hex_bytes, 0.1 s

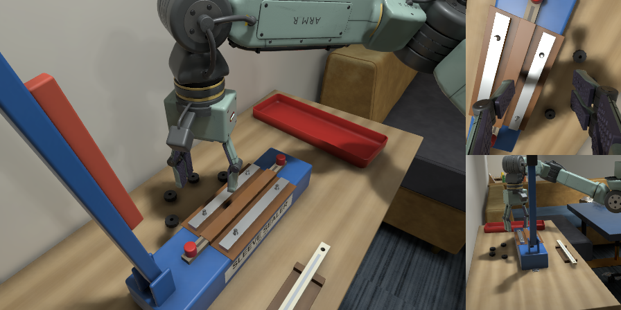R -46 337 358, -1 100 0, -96 -1 29, 70. Base. Camera 461, -1 63 77, 100 2 0

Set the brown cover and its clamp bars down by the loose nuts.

7D67848078038038EB1FE800800800
